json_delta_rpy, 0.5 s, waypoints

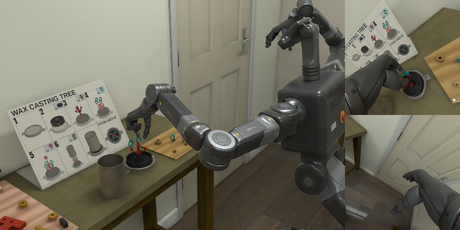R 343 -368 281, 0 0 -100, 100 0 0, 96, tips 15 -12 123, 21 106 124, 4 106 125, -13 107 122, -28 104 102. L 500 464 113, 3 0 -100, -100 -4 -3, 8, tips 15 -30 125, 15 -63 125, 6 -44 74, -10 -40 66, -22 -39 59. Base. Camera -438 1416 787, 58 -70 -41, -78 -62 -4

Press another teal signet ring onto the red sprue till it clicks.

{"right": {"position": {"x": 2.0, "y": 2.2, "z": 0.6}, "rotation": {"roll": -0.1, "pitch": 0.0, "yaw": 0.0}}, "left": {"position": {"x": 10.0, "y": 1.2, "z": 1.3}, "rotation": {"roll": 0.1, "pitch": 1.5, "yaw": 0.0}, "grip": 0.10, "thumb": {"thumb_x": 0.2, "thumb_y": 0.0, "thumb_z": 0.0}, "index": {"index_x": -0.6, "index_y": -2.0, "index_z": 1.0}, "middle": {"middle_x": -0.1, "middle_y": 0.1, "middle_z": 0.0}, "ring": {"ring_x": 0.0, "ring_y": 0.0, "ring_z": 0.1}, "little": {"little_x": 0.4, "little_y": -0.1, "little_z": -0.6}}, "base": {"forward": 0.0, "left": 0.1, "turn_left": 0.0}}
